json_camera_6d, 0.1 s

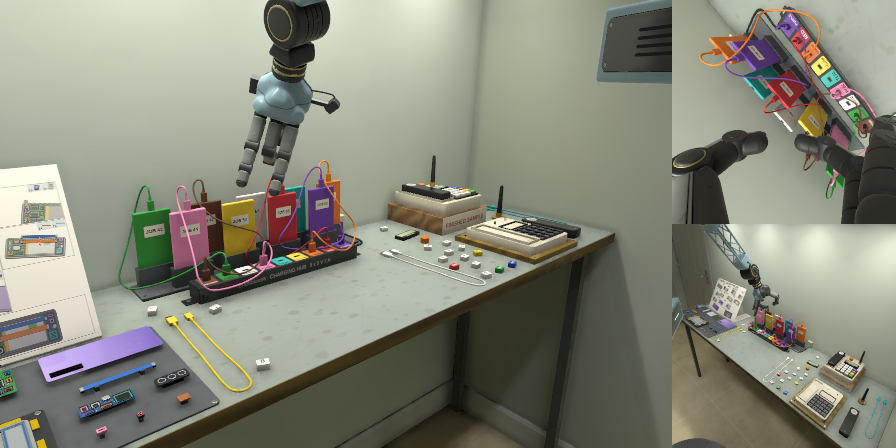R -123 -147 993, -22 68 70, -18 68 -71, 31, tips 0 -32 157, 30 119 162, 0 23 160, -30 125 157. Base. Camera 1231, 0 -96 -29
{"arm": {"position": [-0.123, -0.147, 0.993], "rotation": [0.960, 0.278, 0.030, -0.175, 0.683, -0.709], "gripper": 0.031, "thumb": [0.000, -0.032, 0.157], "index": [0.030, 0.119, 0.162], "middle": [0.000, 0.023, 0.160], "ring": [-0.030, 0.125, 0.157]}, "base": [0.000, 0.000, 0.000]}

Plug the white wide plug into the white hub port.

{"arm": {"position": [-0.076, -0.137, 1.017], "rotation": [0.916, 0.399, 0.031, -0.282, 0.698, -0.658], "gripper": 0.023, "thumb": [0.000, -0.026, 0.158], "index": [0.030, 0.124, 0.156], "middle": [0.000, 0.019, 0.160], "ring": [-0.030, 0.125, 0.157]}, "base": [0.000, 0.000, 0.000]}
